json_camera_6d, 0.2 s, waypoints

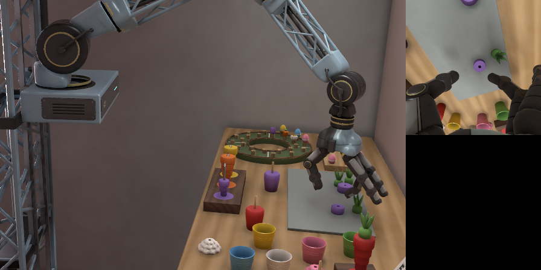R 354 145 1480, -5 95 30, 84 20 -51, 62, tips 0 -44 169, 30 124 157, 0 42 171, -30 125 157. Base. Camera 636, 3 -96 -29
{"arm": {"position": [0.354, 0.145, 1.480], "rotation": [0.545, -0.225, 0.808, 0.837, 0.203, -0.508], "gripper": 0.062, "thumb": [0.000, -0.044, 0.169], "index": [0.030, 0.124, 0.157], "middle": [0.000, 0.042, 0.171], "ring": [-0.030, 0.125, 0.157]}, "base": [0.000, 0.000, 0.000]}

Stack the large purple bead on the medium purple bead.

{"arm": {"position": [0.369, 0.159, 1.482], "rotation": [0.583, -0.223, 0.781, 0.812, 0.200, -0.548], "gripper": 0.062, "thumb": [0.000, -0.043, 0.169], "index": [0.030, 0.124, 0.158], "middle": [0.000, 0.041, 0.171], "ring": [-0.030, 0.125, 0.157]}, "base": [0.000, 0.000, 0.000]}
